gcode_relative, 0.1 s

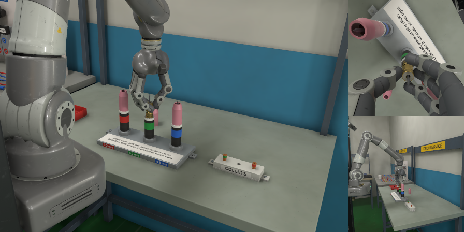R 493 110 151, -1 0 -100, -88 48 1, 18, tips 0 -18 176, 30 7 175, 0 24 180, -30 7 175. Camera -243 -601 570, 70 58 -41, 65 -76 3

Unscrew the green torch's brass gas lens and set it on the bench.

G91 G1 X-1.4 Y0.9 Z-0.3 A0.0 B0.0 C-1.0 S23.2
M100 (thumb) 0.0 -1.7 -0.2
M100 (index) 0.0 1.6 0.1
M100 (middle) 0.0 2.0 -0.3
M100 (ring) 0.0 1.3 0.0
